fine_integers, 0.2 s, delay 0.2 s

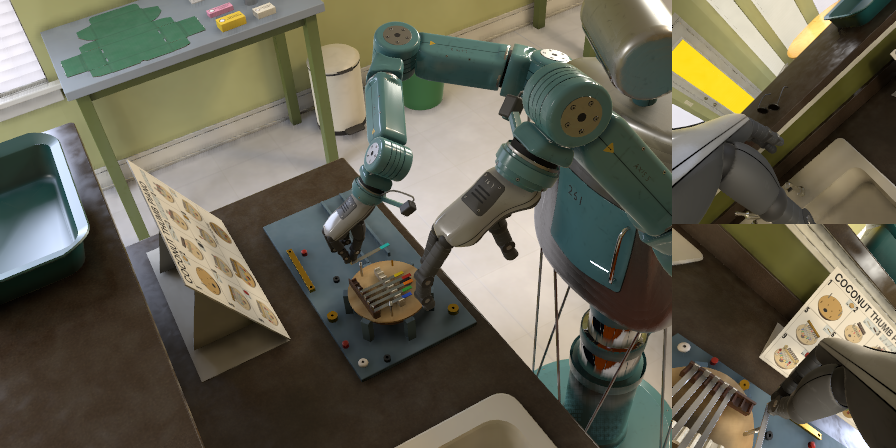R 538 -203 144, 0 -1 -100, 99 -14 0, 0, tips 15 40 125, 17 51 125, 6 44 63. L 564 240 525, 0 0 -100, -100 0 0, 96, tips 15 12 123, 21 -106 124, 4 -106 125. Base. Camera 876 701 1137, -25 -69 -68, -89 44 -13
53822,-20341,14441,23648,20591,-139,0,1459,3978,12511,1672,5059,12524,649,4419,6310,56380,24033,52466,22202,-22202,-13,9600,1519,1197,12310,2118,-10565,12424,410,-10618,12530,0,0,0

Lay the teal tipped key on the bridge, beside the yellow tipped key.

54373,-17597,12253,23789,20433,28,0,1728,5324,12068,1776,4287,12233,651,4429,6312,56399,23982,52455,22194,-22204,-7,9600,1519,1197,12310,2118,-10565,12424,410,-10619,12530,-15,-15,1
